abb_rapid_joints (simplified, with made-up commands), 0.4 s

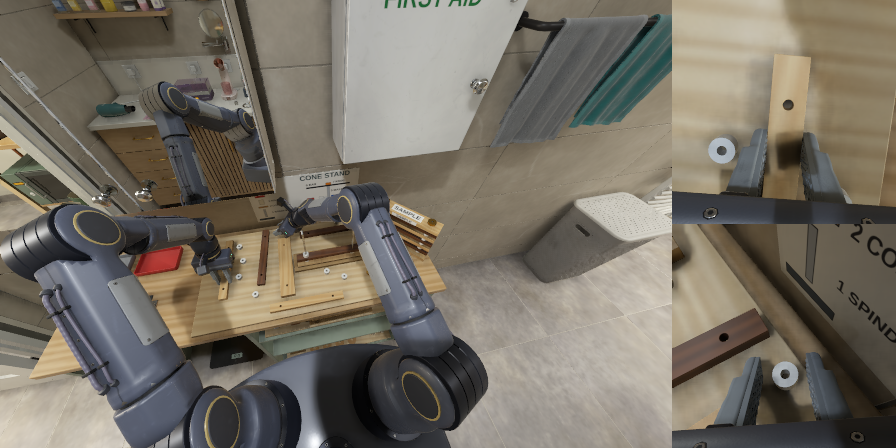R joints -17 75 -8 63 55 24 84, 663 98 30, 36 61 -71, 87 -50 1, 34. L joints 11 49 -2 88 -26 55 7, 474 291 28, -21 0 -98, 0 100 0, 25. Torso joints 512. Base. Camera 50 -14 742, 63 -13 -76, -20 -98 0
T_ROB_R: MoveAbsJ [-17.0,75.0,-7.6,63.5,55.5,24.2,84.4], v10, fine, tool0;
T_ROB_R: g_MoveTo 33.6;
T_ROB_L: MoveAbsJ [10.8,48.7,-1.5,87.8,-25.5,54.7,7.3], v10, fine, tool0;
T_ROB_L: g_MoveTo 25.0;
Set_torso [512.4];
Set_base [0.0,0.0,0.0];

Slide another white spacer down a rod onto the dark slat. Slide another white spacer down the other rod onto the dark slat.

T_ROB_R: MoveAbsJ [-17.2,74.9,-7.8,63.4,55.4,24.4,84.7], v10, fine, tool0;
T_ROB_R: g_MoveTo 10.6;
T_ROB_L: MoveAbsJ [10.8,48.7,-1.5,87.9,-25.5,54.7,7.3], v10, fine, tool0;
T_ROB_L: g_MoveTo 16.9;
